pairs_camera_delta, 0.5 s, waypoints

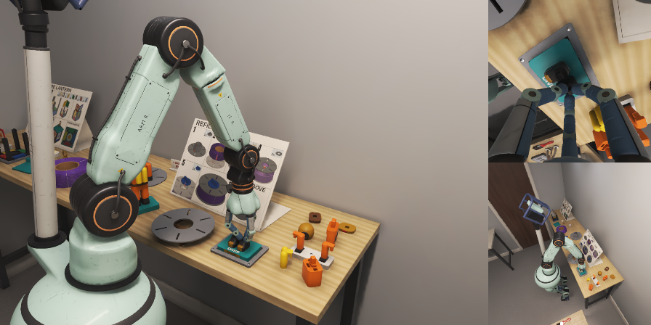R 1 212 1151, 3 92 39, 100 -1 -7, 8, tips 0 -12 146, 11 6 145, -11 6 145. Base. Camera 1550, 1 -92 -39

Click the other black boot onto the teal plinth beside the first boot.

position x=+0 y=+0 z=+0 rotation rx=+0.0 ry=+0.0 rz=-0.1 grip=+16 thumb thumb_x=+0 thumb_y=-12 thumb_z=+0 index index_x=+11 index_y=+7 index_z=+0 middle middle_x=-11 middle_y=+7 middle_z=+0 | base forward=+0 left=+0 turn_left=+0.0
